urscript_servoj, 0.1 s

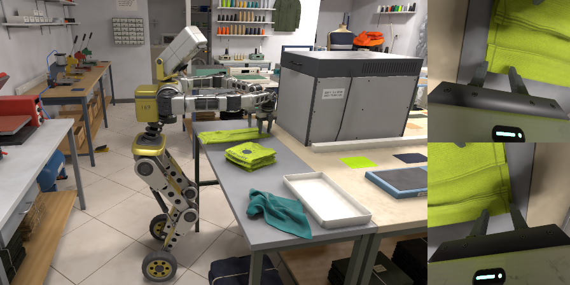R joints 91 2 -94 45 97 -86 -64, 567 -17 898, -2 7 -100, 96 29 0, 45. L joints 91 24 -93 74 93 -85 -23, 532 100 899, 2 -6 -100, -96 -29 0, 45. Torso joints 356. Base. Camera 153 -1543 1457, 8 92 -38, 100 -8 2
servoj([1.5933, 0.0375, -1.6413, 0.7928, 1.6982, -1.5064, -1.1165]) # right
rq_move(151) # right
servoj([1.5937, 0.4116, -1.6184, 1.2965, 1.6284, -1.4794, -0.3930]) # left
rq_move(151) # left
set_torso([0.356])
set_base([0.000, 0.000, 0.0000])

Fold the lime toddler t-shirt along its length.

servoj([1.5787, 0.0440, -1.6442, 0.8083, 1.6893, -1.4920, -1.1081]) # right
servoj([1.5780, 0.4084, -1.6228, 1.2955, 1.6165, -1.4638, -0.3909]) # left
set_base([0.000, 0.000, 0.0001])
